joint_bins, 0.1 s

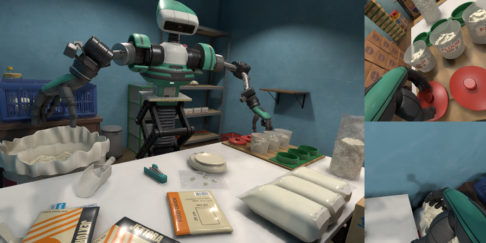R joints 82 53 -69 53 41 -102 119, 554 -589 932, 15 -9 -98, -53 -85 -1, 85, tips 15 -3 124, 21 97 126, 4 97 126, -13 98 122, -27 94 107. L joints 27 84 -49 122 30 -56 79, 434 360 796, -1 -1 -100, -93 -36 1, 38, tips 15 -20 125, 24 -73 126, 6 -74 125, -10 -40 66, -22 -39 60. Torso joints 245. Base. Camera 1207 -572 1083, -85 49 -22, 48 87 7

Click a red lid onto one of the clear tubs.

128 128 128 128 128 128 128 226 128 128 128 128 128 128 128 128 128 128 128 128 128 128 128 128 127 128 127 127 128 128 83 128 137 130 128 123 129 128 124 129 128 129 130 128 128 130 128 128 128 128
